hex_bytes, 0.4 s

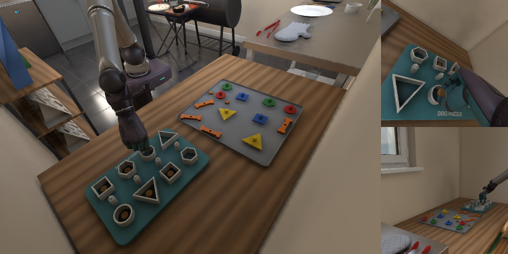R -191 498 390, 0 100 0, 46 0 -89, 9, tips 16 30 124, 15 62 125, 7 45 63, -10 43 56, -22 42 51. Base. Camera 564, -5 72 69, 100 7 0

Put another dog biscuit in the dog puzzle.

802800817800800800FFF7FD7EA80B7FB81180A800800800800800800800800800800800800
